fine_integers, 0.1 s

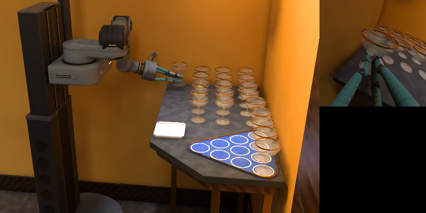R 438 429 60, 93 25 -28, 36 -42 83, 15. Base. Camera 672 -1604 801, -15 90 -40, 99 17 1
43788,42881,5973,17470,13377,15251,1487,0,0,0

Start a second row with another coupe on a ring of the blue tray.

44110,38026,7610,17878,12098,14581,1037,2,-2,2
